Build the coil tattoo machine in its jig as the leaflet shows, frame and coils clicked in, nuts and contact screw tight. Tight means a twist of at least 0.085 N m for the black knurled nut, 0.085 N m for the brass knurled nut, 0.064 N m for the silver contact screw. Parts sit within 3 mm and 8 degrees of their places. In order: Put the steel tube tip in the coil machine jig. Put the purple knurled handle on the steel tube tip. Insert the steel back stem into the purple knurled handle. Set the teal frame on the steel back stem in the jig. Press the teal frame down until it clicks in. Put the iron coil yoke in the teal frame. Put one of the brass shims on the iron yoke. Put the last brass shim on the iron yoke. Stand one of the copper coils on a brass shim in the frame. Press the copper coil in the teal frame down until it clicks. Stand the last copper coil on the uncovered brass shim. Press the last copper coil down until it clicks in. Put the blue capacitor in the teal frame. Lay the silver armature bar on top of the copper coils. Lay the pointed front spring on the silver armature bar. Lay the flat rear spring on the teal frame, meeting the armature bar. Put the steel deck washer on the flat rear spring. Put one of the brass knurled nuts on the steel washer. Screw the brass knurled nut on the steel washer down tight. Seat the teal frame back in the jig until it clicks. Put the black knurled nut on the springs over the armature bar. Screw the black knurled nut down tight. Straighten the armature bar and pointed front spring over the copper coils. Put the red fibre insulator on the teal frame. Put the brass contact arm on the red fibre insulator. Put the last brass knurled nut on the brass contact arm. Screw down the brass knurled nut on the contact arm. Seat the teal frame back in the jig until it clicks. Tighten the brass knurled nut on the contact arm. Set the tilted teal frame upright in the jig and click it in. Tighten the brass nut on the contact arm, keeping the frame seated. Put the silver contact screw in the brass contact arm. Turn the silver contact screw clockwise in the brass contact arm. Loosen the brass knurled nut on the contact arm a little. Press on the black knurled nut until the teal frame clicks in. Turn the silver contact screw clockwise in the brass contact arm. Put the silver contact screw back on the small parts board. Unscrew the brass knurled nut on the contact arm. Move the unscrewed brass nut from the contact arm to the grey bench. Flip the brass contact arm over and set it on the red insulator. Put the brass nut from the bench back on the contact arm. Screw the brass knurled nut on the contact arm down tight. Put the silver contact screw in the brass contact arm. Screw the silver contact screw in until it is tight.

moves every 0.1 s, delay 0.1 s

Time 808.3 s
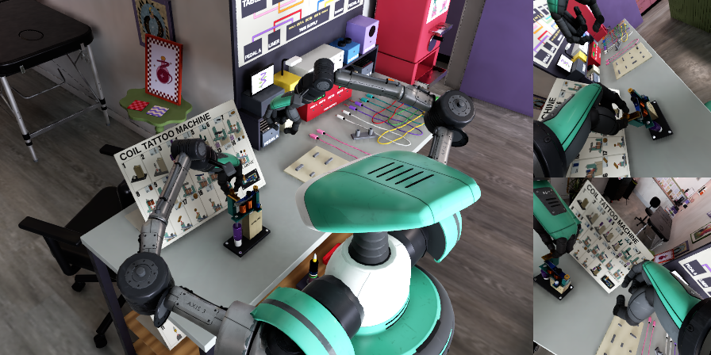C541 R507687520500600499415501553007t517531606i518563608m507544574r490540566l478539560e610660502 L473711487505600501442503419000t508463624i524444625m506456572r491460565l478461558e442681388

Lt496500500i502500500
Lt495502500i505498500
Lt496503500i503497500
Lt502505500i498495500
